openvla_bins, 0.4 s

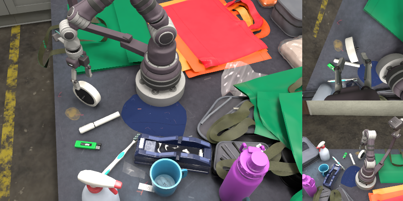R -209 -65 872, 0 60 80, 50 -69 52, 46. Camera 777, 0 -60 -80

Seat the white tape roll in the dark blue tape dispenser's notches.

128 138 141 128 128 128 127
